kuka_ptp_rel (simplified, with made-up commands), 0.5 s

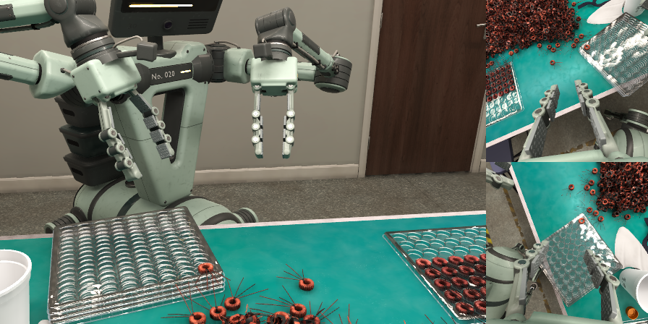R joints 22 110 -2 124 -65 73 20, 439 -344 178, 36 18 -91, 21 -97 -10, 72. L joints 87 14 -66 102 -107 82 27, 539 -150 170, 34 -49 -80, -84 -53 -3, 34. Torso joints 238. Camera 954 -748 408, -59 73 -35, 78 63 0

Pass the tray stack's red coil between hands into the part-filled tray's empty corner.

R: PTP_REL {A1 -31.89, A2 13.94, A3 16.70, A4 -11.77, A5 4.91, A6 -5.86, A7 13.06}
L: PTP_REL {A1 0.17, A2 -10.50, A3 -4.03, A4 -14.92, A5 -1.67, A6 -2.02, A7 -2.65}
SET_torso({t1 -1.1})
